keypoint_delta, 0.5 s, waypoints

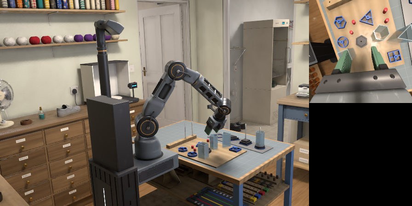R 298 540 1613, -30 84 46, 84 0 54, 54. Base. Camera 695, -1 22 98, 100 6 0

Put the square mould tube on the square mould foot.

R456538474484495472462495498 B500500500
